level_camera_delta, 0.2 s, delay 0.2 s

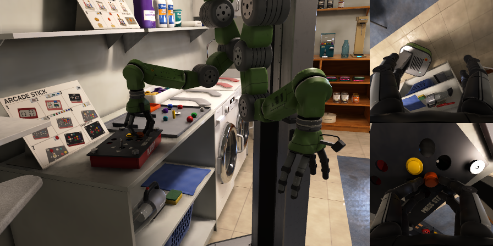R -201 400 1200, 0 100 0, 88 0 47, 30, tips 18 -23 146, 18 23 147, -18 22 147, -18 -23 146. L 298 401 734, 0 100 0, -79 0 -62, 126, tips 18 74 147, 18 -74 147, -18 -74 147, -18 74 147. Base. Camera 477, -1 29 96, 100 5 0

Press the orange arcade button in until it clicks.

R500506500500500500483t500506498i500490497m500490497r500509497 L500500500
